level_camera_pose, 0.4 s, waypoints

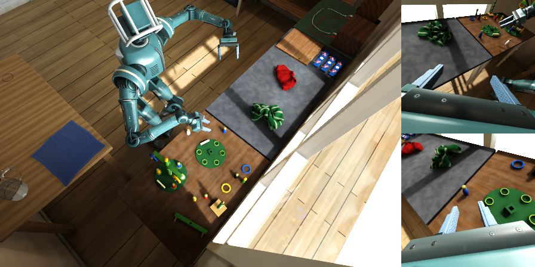R 94 1193 623, 75 66 8, 11 -1 -99, 46. L 237 1119 1118, 9 58 -81, -99 0 -11, 110. Base. Camera 1322, 4 90 43, 100 -4 0
R523798406575566508511499401046 L559780529509558419401500489110 B500500500

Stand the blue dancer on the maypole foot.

R546816412572570501503498400046
